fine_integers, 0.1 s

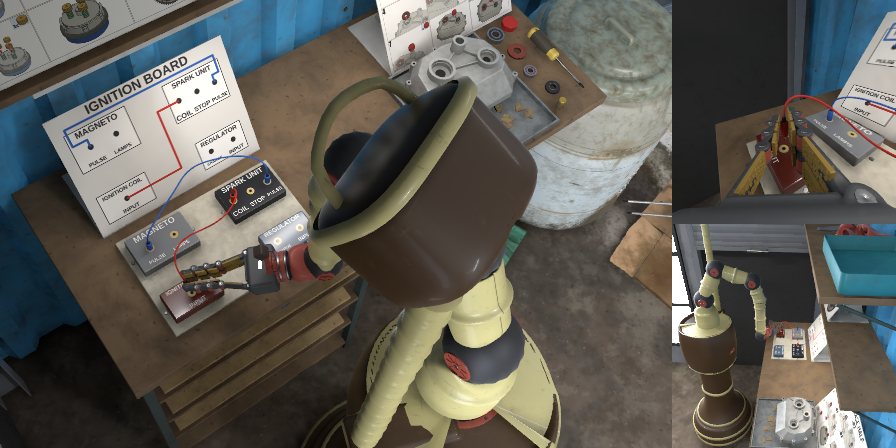R 394 429 95, 14 96 -23, 99 -14 3, 12. Base. Camera -270 424 1619, 42 -19 -89, -25 -96 8
39402,42940,9451,-14801,-13163,-12031,1155,0,0,0

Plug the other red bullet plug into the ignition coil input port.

39270,43013,8970,-14803,-13172,-12024,745,-3,13,0
